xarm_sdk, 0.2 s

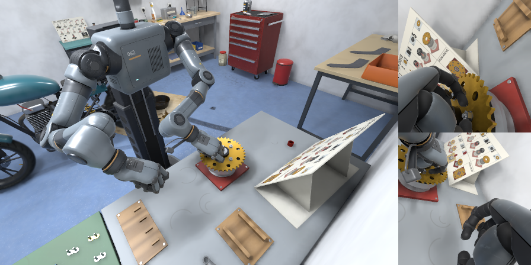R 521 -351 191, 0 0 -100, 77 64 0, 7, tips 17 30 108, 25 63 109, 6 44 74, -13 40 67. L 559 -87 104, 4 39 -92, -98 -16 -11, 9, tips 18 -28 108, 26 -64 109, 6 -44 75, -13 -40 66. Base. Camera 851 -485 668, -51 56 -66, 77 63 -6
right.set_servo_cartesian([521.0, -351.3, 190.7, -179.8, 0.0, 129.6])
right.set_gripper_position(60)
right.move_thumb(17.3, 30.0, 107.8)
right.move_index(25.4, 62.6, 108.7)
right.move_middle(5.6, 43.9, 74.4)
right.move_ring(-13.1, 40.0, 66.8)
left.set_servo_cartesian([559.4, -87.2, 103.8, -173.1, 22.0, -78.1])
left.set_gripper_position(80)
left.move_thumb(17.5, -28.4, 107.7)
left.move_index(25.5, -64.1, 109.2)
left.move_middle(5.6, -43.8, 74.7)
left.move_ring(-13.1, -40.0, 66.4)
base.move(0.0, 0.0, 0.0)

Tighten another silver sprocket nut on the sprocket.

right.set_servo_cartesian([521.0, -351.2, 190.7, -179.8, 0.0, 129.6])
right.set_gripper_position(61)
right.move_thumb(17.3, 30.1, 107.8)
right.move_index(24.9, 62.7, 108.7)
right.move_middle(5.6, 44.0, 74.2)
right.move_ring(-13.1, 40.0, 66.9)
left.set_servo_cartesian([559.3, -87.0, 103.2, -173.1, 22.1, -76.6])
left.set_gripper_position(76)
left.move_thumb(17.4, -28.2, 108.1)
left.move_index(25.9, -64.1, 109.2)
left.move_middle(5.6, -43.8, 74.9)
left.move_ring(-13.2, -40.1, 66.2)
